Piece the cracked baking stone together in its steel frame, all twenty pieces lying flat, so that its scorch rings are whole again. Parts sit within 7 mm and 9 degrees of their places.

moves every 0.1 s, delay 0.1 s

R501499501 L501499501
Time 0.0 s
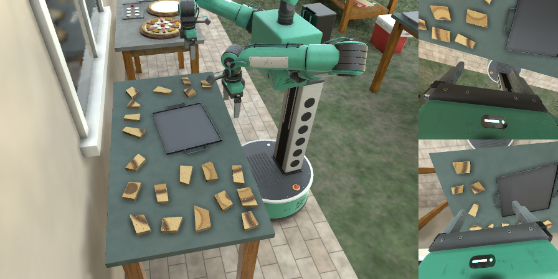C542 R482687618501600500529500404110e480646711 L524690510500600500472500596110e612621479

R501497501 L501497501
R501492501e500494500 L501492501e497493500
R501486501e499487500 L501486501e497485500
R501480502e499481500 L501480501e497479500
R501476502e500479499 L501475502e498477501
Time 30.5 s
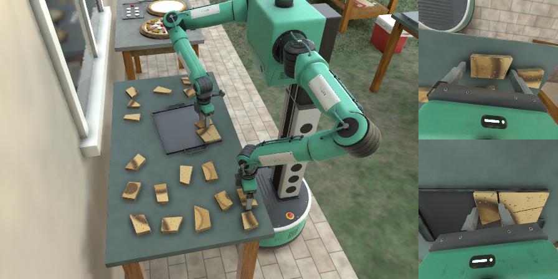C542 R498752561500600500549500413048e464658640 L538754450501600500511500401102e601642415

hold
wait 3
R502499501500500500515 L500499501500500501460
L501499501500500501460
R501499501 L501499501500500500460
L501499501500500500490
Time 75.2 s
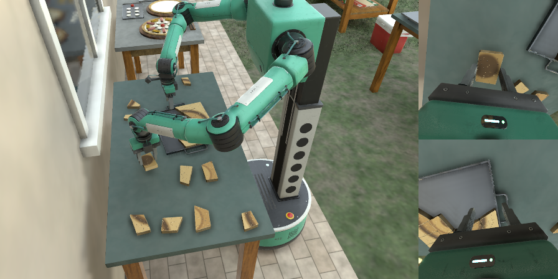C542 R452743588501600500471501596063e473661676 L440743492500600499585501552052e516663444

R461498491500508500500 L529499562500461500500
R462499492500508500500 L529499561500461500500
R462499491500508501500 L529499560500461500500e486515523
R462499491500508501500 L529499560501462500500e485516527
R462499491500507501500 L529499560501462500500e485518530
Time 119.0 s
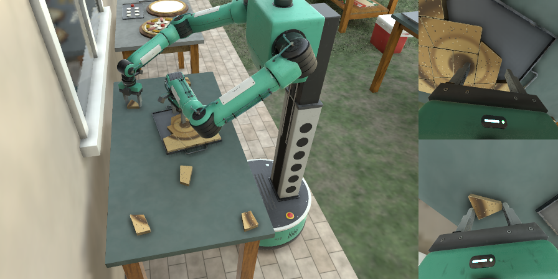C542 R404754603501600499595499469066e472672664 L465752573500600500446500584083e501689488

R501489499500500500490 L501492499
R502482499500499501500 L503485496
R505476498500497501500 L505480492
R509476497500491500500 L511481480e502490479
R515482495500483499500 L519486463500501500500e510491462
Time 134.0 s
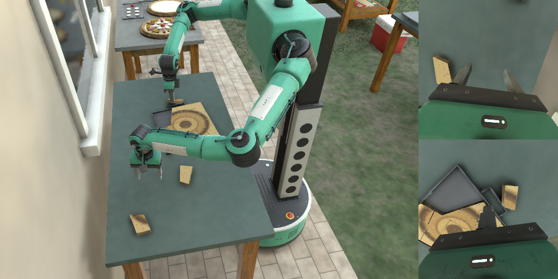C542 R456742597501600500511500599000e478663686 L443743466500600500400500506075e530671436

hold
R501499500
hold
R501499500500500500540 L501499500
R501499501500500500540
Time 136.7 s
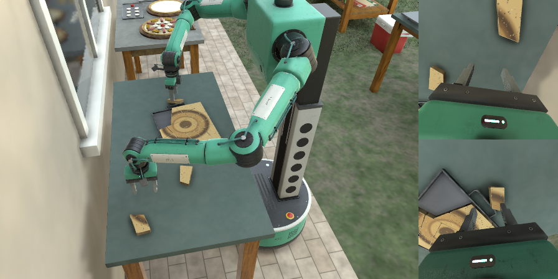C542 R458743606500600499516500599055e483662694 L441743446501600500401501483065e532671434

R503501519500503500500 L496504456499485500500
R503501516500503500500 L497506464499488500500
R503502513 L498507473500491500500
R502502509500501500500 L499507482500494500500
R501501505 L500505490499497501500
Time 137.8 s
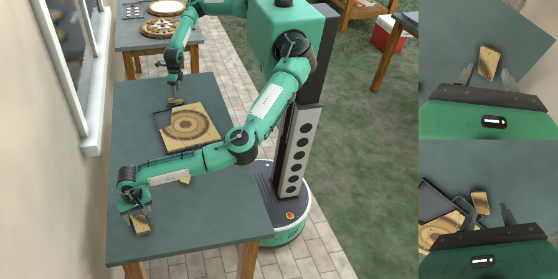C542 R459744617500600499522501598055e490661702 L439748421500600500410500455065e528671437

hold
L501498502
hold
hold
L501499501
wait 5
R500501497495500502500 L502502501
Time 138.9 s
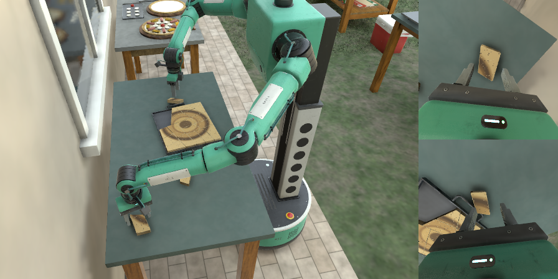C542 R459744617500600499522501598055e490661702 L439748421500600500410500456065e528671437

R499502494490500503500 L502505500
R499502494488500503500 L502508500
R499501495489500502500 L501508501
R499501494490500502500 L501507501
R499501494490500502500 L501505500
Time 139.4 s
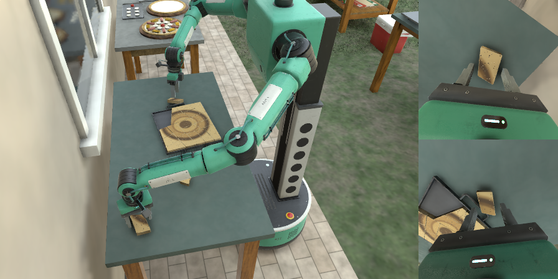C542 R458745614496598482521518596055e494662706 L439752421500600500410500456065e528673438

R500502496492500502500 L502504500
R500502497494500502500 L502502500
R500507499e499500499
R500512500e497503496
R500511500
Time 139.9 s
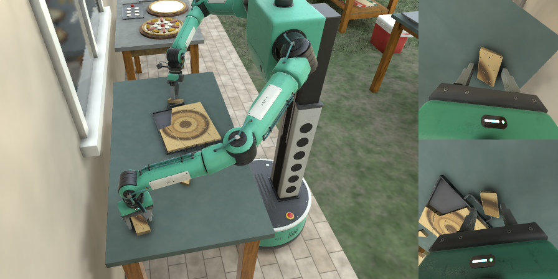C542 R457748612494596472521529593055e497663709 L439754421500600500410500456065e528674438

R502510501 L501499501
R502506500
R501503500
hold
hold
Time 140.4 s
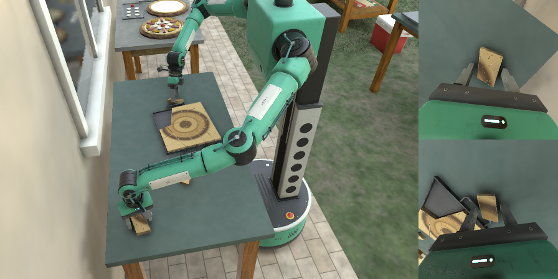C542 R457752612494596472521529593055e497665708 L439754421500600500410500456065e527674438

hold
R501500500500500500460
R501500500500500500460
R501499501500500500460
R501499501500500500462
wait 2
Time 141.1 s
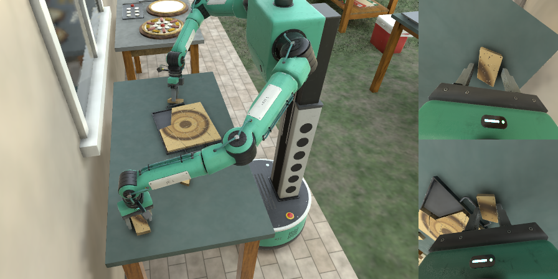C542 R457753612494596472521529593038e497665707 L439754421500600500410500456065e527674439

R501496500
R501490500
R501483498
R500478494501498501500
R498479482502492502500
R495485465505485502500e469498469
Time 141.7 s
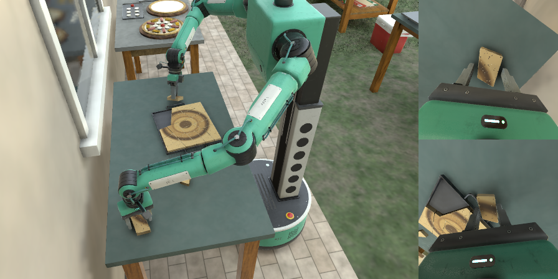C542 R457746611494596472520528594038e497663708 L439754421500600500410500456065e527674439

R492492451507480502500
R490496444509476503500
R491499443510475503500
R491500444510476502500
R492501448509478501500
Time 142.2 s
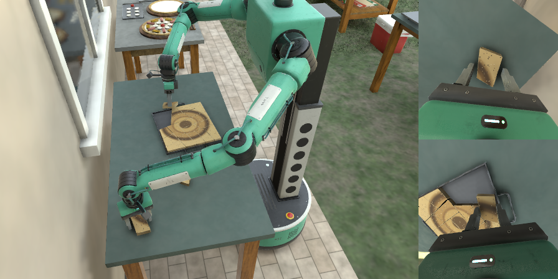C542 R453743586498599484482515597038e477664683 L439754421500600500410500456065e527674438

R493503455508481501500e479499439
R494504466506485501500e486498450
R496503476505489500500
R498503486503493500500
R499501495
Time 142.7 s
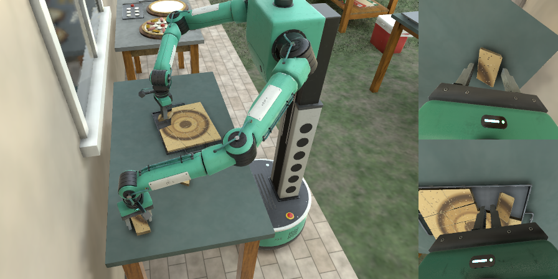C542 R449745563501600498451502587000e467664654 L439754421500600500410500456065e528674438

hold
R501499501500500500540
R501499501500500500540
R501499501500500500540
R501499501500500500526
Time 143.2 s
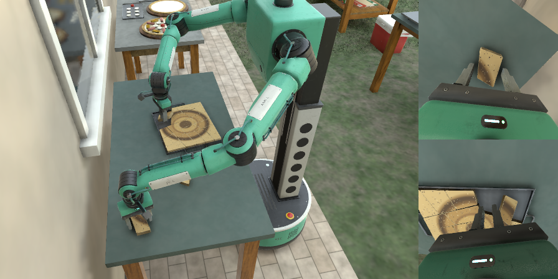C542 R449745562501600500449501586030e466664651 L439754421500600500410500456065e528674438

hold
hold
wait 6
R501499502
hold
hold
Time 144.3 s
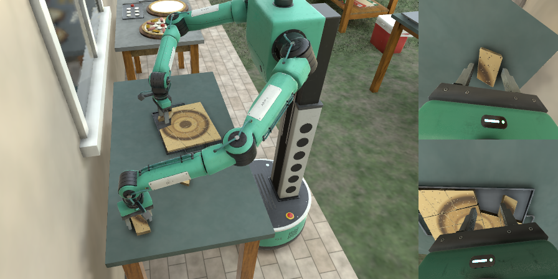C542 R449745562501600500449501586056e466664651 L439754421500600500410500456065e528674438

hold
R500497501
R500494502500501500500
R499492506500504500500
R498492512499509500500
R495494521499516500500
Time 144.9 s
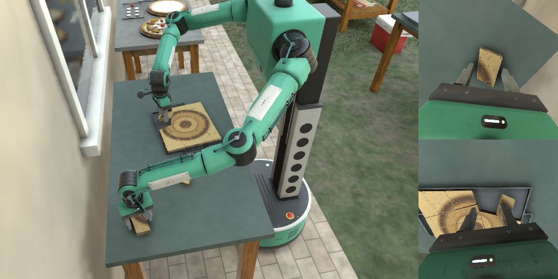C542 R448743563501600500453501588056e466663652 L439754421500600500410500456065e528674438

R493497528500522500500
R493500527500521500500
R494501522500517500500
R497501514500511500500
R499500507500505500500
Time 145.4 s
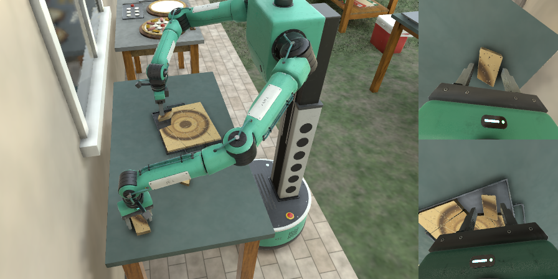C542 R444742575501600499485501599056e469663663 L439754421500600500410500456065e528674438

R500500502500502500500
hold
hold
hold
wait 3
R503501501500500496500
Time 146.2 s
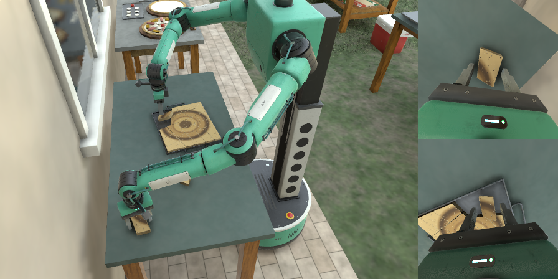C542 R444743576501600499488501599056e469663664 L439754421500600500410500456065e528674438

R505502501499500491500
R506502500499500489500
R506501500499500490500
R506501500499501490500
R506501500499501491500
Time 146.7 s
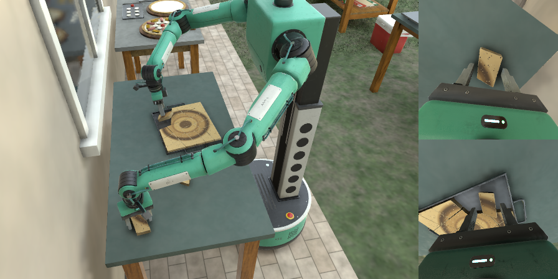C542 R446744575517599498488504599056e469665663 L439754421500600500410500456065e528674438

R504502500500500493500
R503503501500500495500
R502507501
R502511501
R501511501
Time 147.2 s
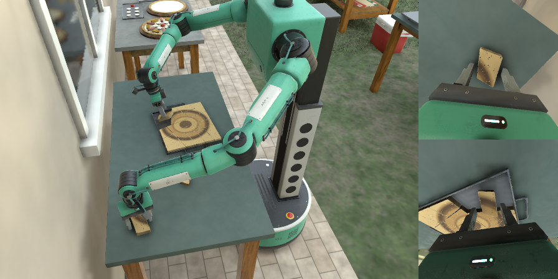C542 R448747575526596497489506599056e469668661 L439754421500600500410500456065e528674438

R501508501
R501506501
R501503502
R500501502
hold
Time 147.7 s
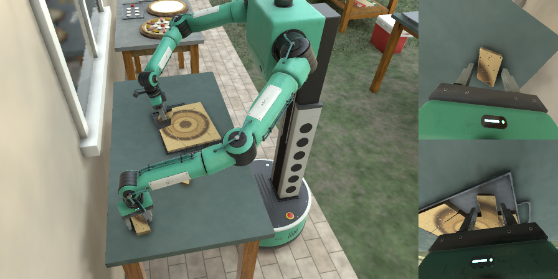C542 R448750575526596497489506599056e470670660 L439754421500600500410500456065e528674438

hold
hold
R501499501500500500460
R501499501500500500460
R501499501500500500460
R501499501500500500462
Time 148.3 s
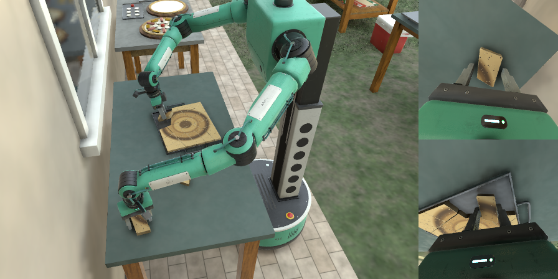C542 R448750575526596497489506599038e470670660 L439754421500600500410500456065e528674438

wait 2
R501497501
R501492501
R501487498499498501500
R502483494498494503500
R503485486498487508500
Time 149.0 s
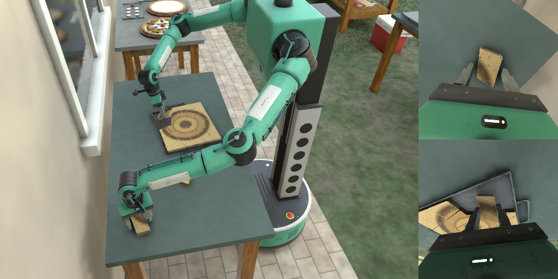C542 R448747574525597497487506599038e470669660 L439754421500600500410500456065e528674438

R502491477498479513500
R503497473498477514500
R503501476498480513500
R502502484499485510500
R502502492500492506500
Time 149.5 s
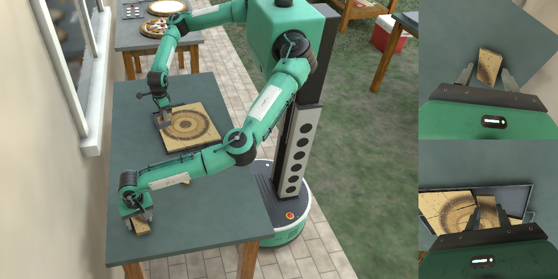C542 R449745562504600499453503588038e467665653 L439754421500600500410500456065e528674438

R501501497500497502500
hold
hold
hold
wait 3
R500503501500500501500
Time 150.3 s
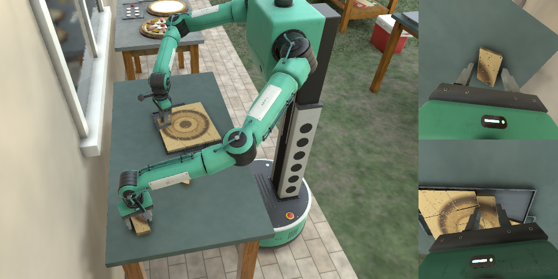C542 R449745561501600499448501586038e467665651 L439754421500600500410500456065e528674438

R500506501499499502500e500501498
R501508501
R501506502
R501506502
R500504501
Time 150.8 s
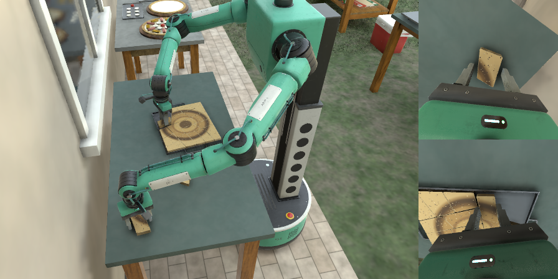C542 R449749561499600499448501585038e467666650 L439754421500600500410500456065e528674438

R501504500
R501504500
R502502499
R503500497
hold
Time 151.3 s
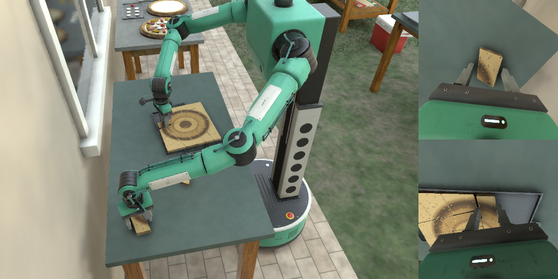C542 R449751560499600499448501585038e467668650 L439754421500600500410500456065e528674438

hold
hold
R501499501500500500510 L501498502500500500460
L501498502500500500460
L501498501500500500460
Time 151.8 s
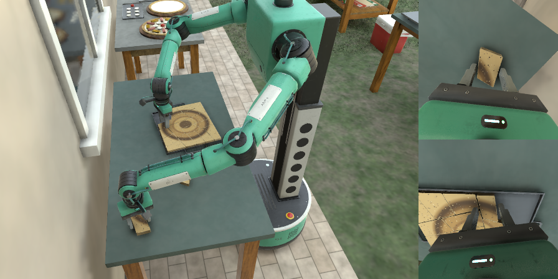C542 R449751560499600499448501585048e467668649 L439754421500600500410500456048e528674438

L501498501500500500490
R500496501 L501495501500500500490
R501492501 L501489501500500500490
R501486502500501500500 L502481504500501500500
R502481505 L502475510499502500500
R503480513500502500500 L502476523499506500500
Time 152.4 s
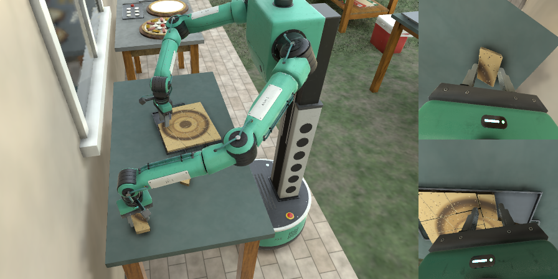C542 R449749560499600499448501585048e467666649 L439751421500600500410500456048e529672437

R504484524500503500500 L503482543500512500500
R504489532500504500500 L504489559500516500500e501500499
R504493536500504500500 L503495568500518500500e496503504
R505495538500505499500 L503497571501520500500e492505508
R506495538500505499500 L504499572501521500500e488506511
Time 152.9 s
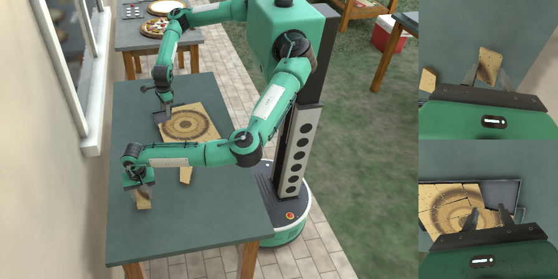C542 R451741572499600499453500588048e468662663 L440743445500600499403500477048e531671434

R506494538500505500500 L504499572500520500500e485507514
R506495538500505500500 L504499572500520500500e481508518
R506495538500505500500 L504498572500520500500e478507521
R505495538500505499500 L504498571500520500500e476507524
R505495538500505499500 L504499571500520500500e474508528
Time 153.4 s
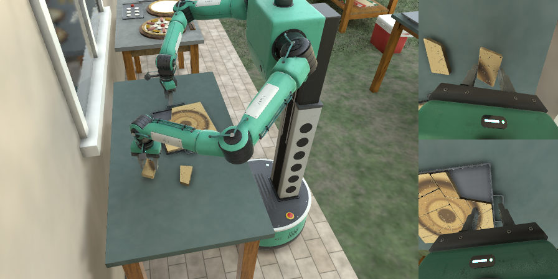C542 R453739592499600499462501592048e475659682 L442743483500600499401500515048e524674442

R505495537500504500500 L504499570501520499500e473507531
R506495537500504500500 L504499571501520499500e472507535
R506494537500505500500 L504498571500520500500e472506538
R506494537501505500500 L504498571500520501500e473506541
R506494537501505500500 L504498570500520500500e473503544
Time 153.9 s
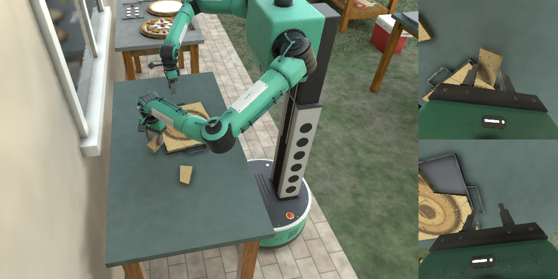C542 R455736613500600498470501595048e486655699 L443743522500600499414501551048e510678458

R505495537500505500500 L504500569500519500500
R505495536500505500500 L504500568501519500500
R505495533500504499500 L504501563501518500500
R505495528500504499500 L503502554500516501500e485500544
R504496521501503500500 L503503542500512501500e489499537
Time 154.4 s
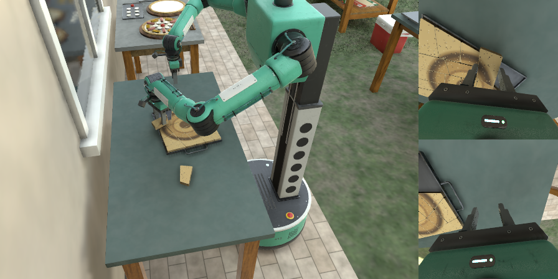C542 R458734633500600499478501598048e499651713 L445744559501600499438501578048e498680483

R503497515501502500500 L503503531501509500500e493501529
R503498509 L502503518501506500500
R502498504500501500500 L501502508
L501501503500501500500
hold
